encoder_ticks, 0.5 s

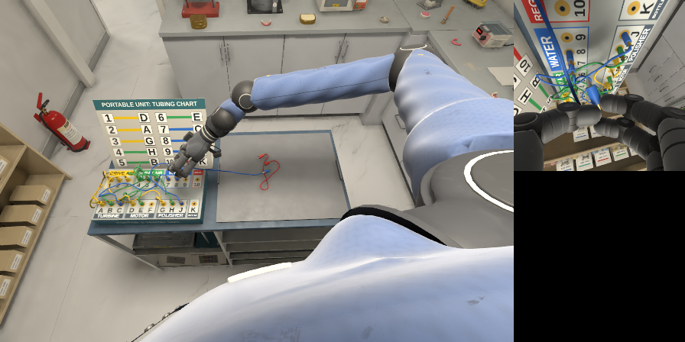R joints 62 46 -89 113 -33 -3 -11, 649 31 192, 8 76 -65, -90 33 27, 0, tips 0 -10 159, 15 9 160, -15 4 160. Torso joints 925. Base. Head -25 58. Camera 120 -35 905, 47 -22 -85, -43 -90 0
2752,2574,1035,3337,1670,2012,1928,0,0,-10,159,15,9,160,-15,4,160,925,0,0,2048,1760,2711

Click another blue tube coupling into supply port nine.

2687,2532,1028,3235,1743,2026,1839,0,0,1,152,15,0,155,-15,-5,154,925,0,0,2048,1762,2711
